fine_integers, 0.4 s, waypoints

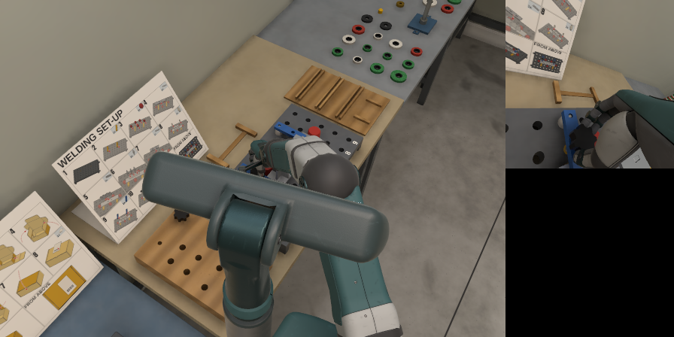R 488 516 932, -5 5 -100, 72 69 0, 32, tips 11 21 124, 24 69 125, 6 69 124. Base. Camera -213 67 2050, 50 33 -80, 55 -83 0
48795,51601,93221,-12124,-28318,-415,3236,1090,2133,12401,2417,6863,12494,560,6875,12435,0,0,0

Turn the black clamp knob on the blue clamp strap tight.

48873,51458,93236,-14324,-25693,-1592,1784,2029,5085,11549,2216,5546,12111,520,5540,11989,-2,0,-2
